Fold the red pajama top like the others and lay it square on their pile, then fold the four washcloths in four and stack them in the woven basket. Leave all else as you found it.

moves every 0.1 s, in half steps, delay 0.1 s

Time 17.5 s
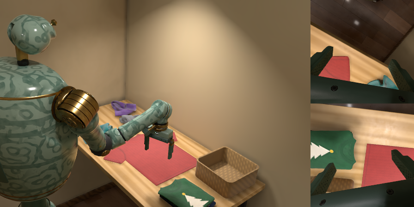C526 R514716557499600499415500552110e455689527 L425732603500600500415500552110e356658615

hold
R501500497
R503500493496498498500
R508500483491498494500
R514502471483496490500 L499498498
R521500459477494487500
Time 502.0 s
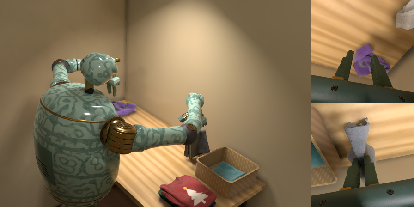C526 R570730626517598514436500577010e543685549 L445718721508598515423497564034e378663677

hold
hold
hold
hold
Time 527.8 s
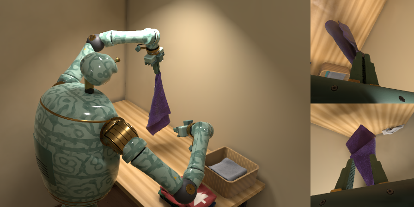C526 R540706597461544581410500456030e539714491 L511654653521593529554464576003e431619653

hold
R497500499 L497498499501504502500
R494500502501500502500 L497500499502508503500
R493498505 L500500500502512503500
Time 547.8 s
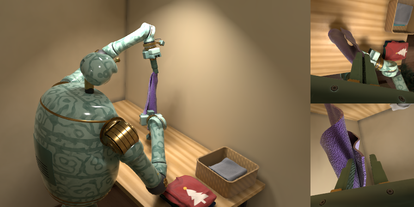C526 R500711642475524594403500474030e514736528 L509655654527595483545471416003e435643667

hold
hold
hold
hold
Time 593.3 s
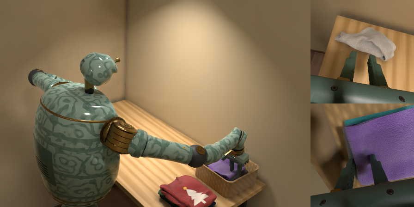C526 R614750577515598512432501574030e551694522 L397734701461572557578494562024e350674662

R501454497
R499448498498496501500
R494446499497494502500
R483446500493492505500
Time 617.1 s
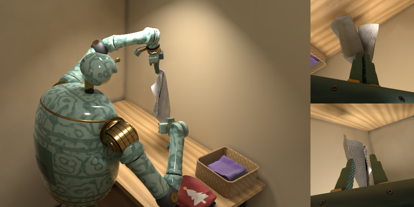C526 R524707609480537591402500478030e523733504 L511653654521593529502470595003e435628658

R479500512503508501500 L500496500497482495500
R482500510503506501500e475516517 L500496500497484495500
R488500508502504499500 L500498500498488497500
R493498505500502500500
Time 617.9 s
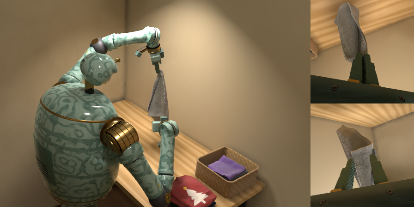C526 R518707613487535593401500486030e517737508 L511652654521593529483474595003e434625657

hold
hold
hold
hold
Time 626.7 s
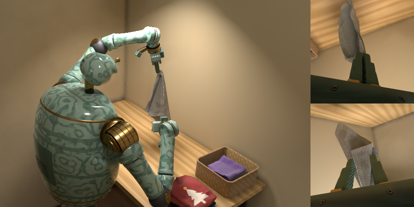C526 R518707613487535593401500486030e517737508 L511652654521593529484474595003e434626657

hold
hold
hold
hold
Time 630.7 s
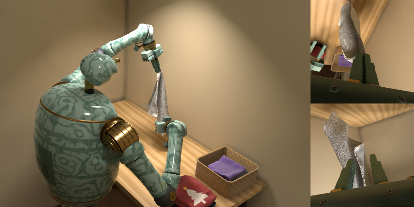C526 R518706613468531590406500467030e522734507 L512652654536593502565473571003e433641667

R498498501503494501500 L499500498500528500500
R498498501503494501500 L499500498500528500500
R498498501501494502500 L498498497500528500500
R498498501501494502500 L498498497500528500500
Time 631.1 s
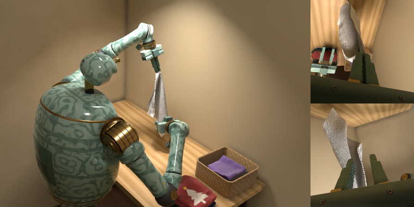C526 R518706613463530588408500462030e523733508 L512652654535593494580473554003e434644667

R497498499503494501500 L499500498500528500500
R497498499502496499500 L499500498500524500500
R497498499500496500500 L497498499500520500500
R500498500501496502500 L497498499500518500500
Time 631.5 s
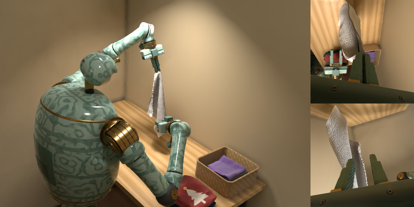C526 R517706613460529587409500458030e524733508 L512652654534593487589473538003e436645667

R500498500503496501500 L499500498500516500500
L499500498500514500500
R499500498500498500500 L497498499500510500500
L497498499500506500500
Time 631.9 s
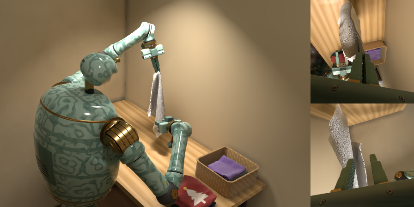C526 R518706613458527586410500456030e524733509 L511653654532593483593473527003e437646667

hold
R498498501
hold
hold
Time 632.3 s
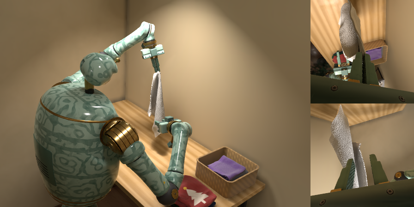C526 R517706614457528586410500455030e524733509 L511652654531593482593473526003e437646667

hold
hold
hold
hold
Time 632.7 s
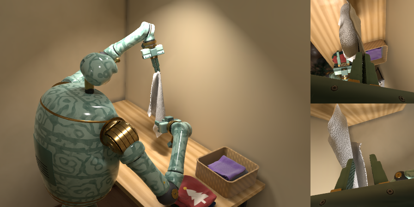C526 R517706614457528586410500455030e524732509 L511652654531593482593473526003e437646667

hold
hold
hold
hold
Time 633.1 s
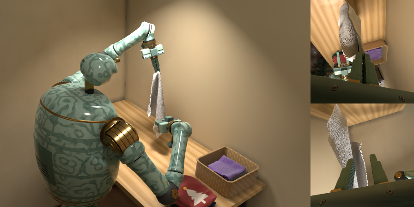C526 R517706614457528586410500455030e524733509 L511652654531593482593473526003e437646667

hold
hold
hold
hold
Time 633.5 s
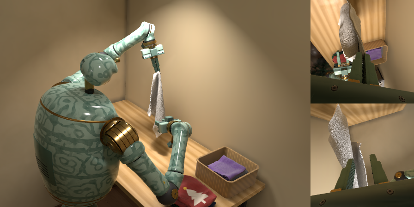C526 R517706614457528586410500455030e524733509 L511652654531593482593473526003e437646667

hold
hold
hold
hold
hold
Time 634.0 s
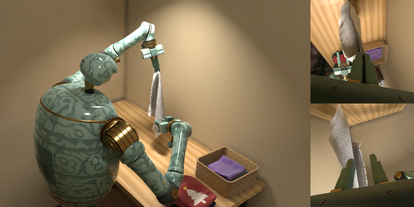C526 R517706614457528586410500455030e524733509 L511652654531593482593473526003e437646667

hold
hold
hold
hold
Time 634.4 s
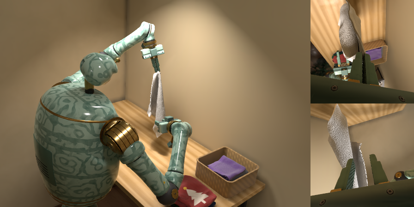C526 R517706614457528586410500455030e524733509 L511652654531593482593473526003e437646667

hold
R496500508500502500496
R491502518500504500500
R487502531500508500500e480512528
R484504537500510500500e475514534
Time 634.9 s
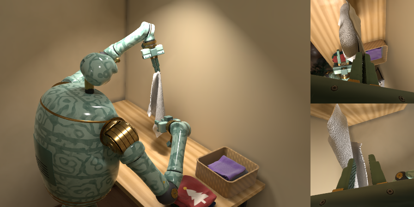C526 R516706616458528587410500457026e524733510 L511652654531593483593474526003e437646667

R483506538500510500500e476512536
R483504538500510500500
R483504538500510500500
R484504537500510500500
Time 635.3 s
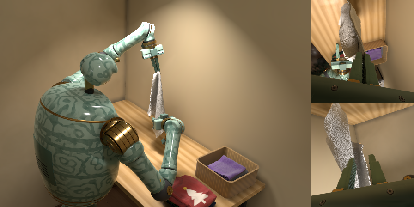C526 R513707624465528589407500463026e518736518 L511653654531593483593474526003e437646667

R485504532500508500500
R490502524500506500500
R493500512
hold
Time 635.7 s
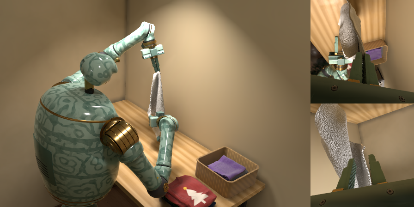C526 R510708632470528591405500469026e514737524 L511652654531593483593473526003e437646667

hold
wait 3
R502500499
hold
hold
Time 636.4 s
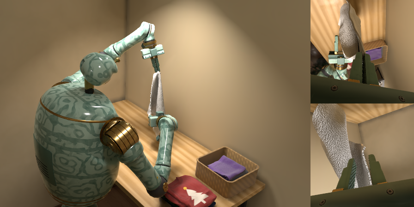C526 R510708632470528591405500469026e514737525 L511652654531593482593473526003e437646667

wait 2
R496500508
R492502517
R490504524
R489506530
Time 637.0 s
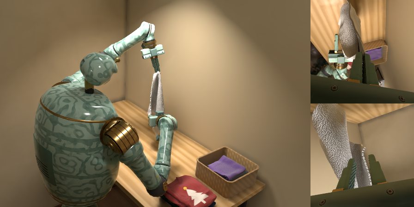C526 R509709634470528591405500469026e514737526 L511652654531593483593473526003e437646667

R490506531e480502528
R489504530e480502528
R488502525e487500521
R492502520
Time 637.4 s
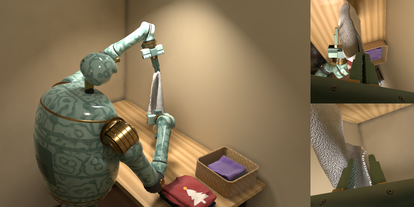C526 R507710641470528591405500469026e510737532 L511653654531593483593473526003e437646667

hold
R498500501
hold
hold
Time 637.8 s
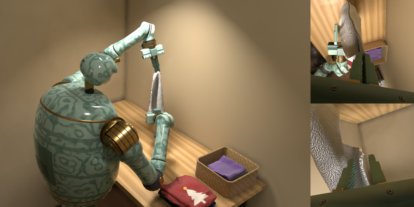C526 R506711644470528591405500469026e510737534 L511652654531593482593473526003e437646667

hold
hold
hold
hold
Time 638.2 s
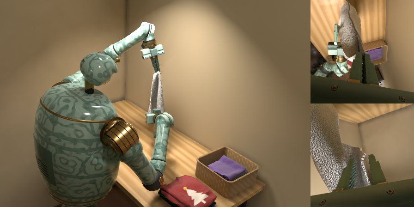C526 R506711644470528591405500469026e510737534 L511652654531593482593473526003e437646667

hold
hold
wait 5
R497500507
R496500512
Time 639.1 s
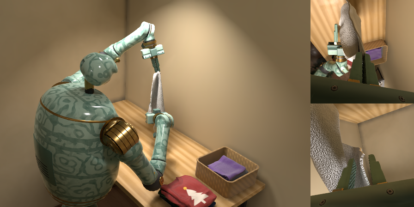C526 R506711644470528591405500469026e510737534 L511652654531593482593473526003e437646667

R494502516
R494502519
R495502518502502499500
R497500514
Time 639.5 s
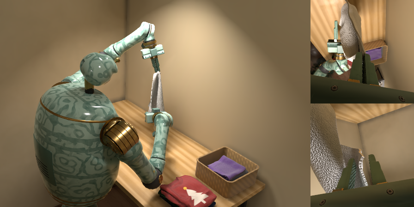C526 R505711647470528591405500469026e509736537 L511652654531593483593473526003e437646667

R497500507
hold
hold
hold
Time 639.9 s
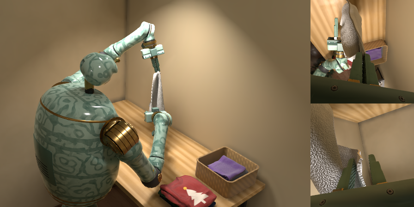C526 R504712650471527592405500470026e508736538 L511652654531593482593473526003e437646667

hold
hold
hold
hold
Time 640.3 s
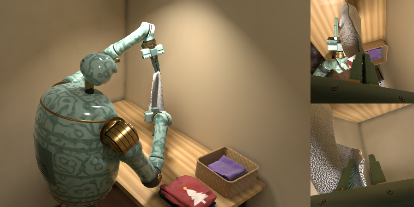C526 R504712649471527592405500470026e508736538 L511652654531593482593473526003e437646667

hold
hold
hold
hold
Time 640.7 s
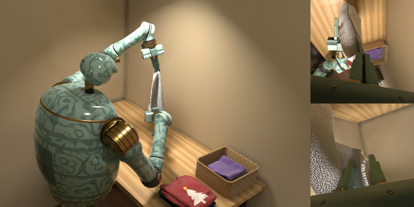C526 R504712649471527592405500470026e508736538 L511652654531593482593473526003e437646667

hold
hold
hold
hold
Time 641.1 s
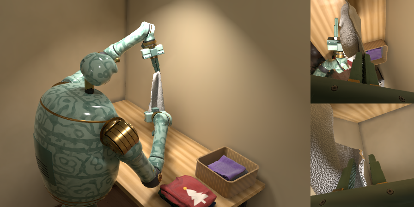C526 R504712649471527592405500470026e508736538 L511652654531593482593473526003e437646667

hold
hold
hold
hold
R499498498500500500474
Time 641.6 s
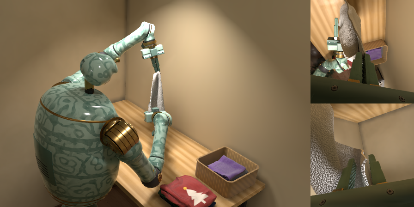C526 R504712649471527592405500470026e508736538 L511652654531593482593473526003e437646667

hold
hold
hold
R500500500
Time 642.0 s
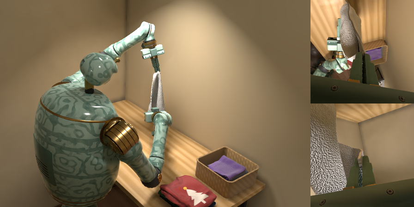C526 R504711649471528592405500470003e508736538 L511652654531593482593473526003e437646667

hold
hold
hold
hold
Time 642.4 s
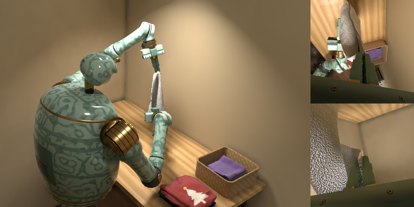C526 R504712649471528592405500470003e508736538 L511652654531593482593473526003e437646667

hold
hold
hold
hold
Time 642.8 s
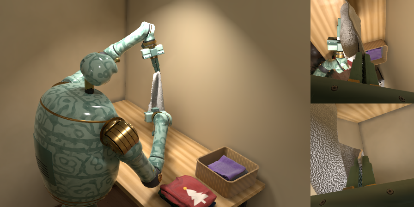C526 R504712649471528592405500470003e508736538 L511652654531593482593473526003e437646667

hold
hold
hold
hold
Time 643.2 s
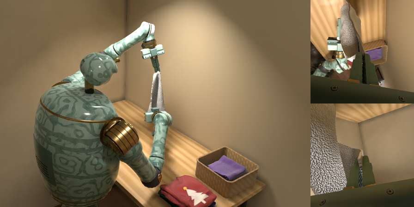C526 R504712649471528592405500470003e508736538 L511652654531593482593473526003e437646667

hold
hold
hold
hold
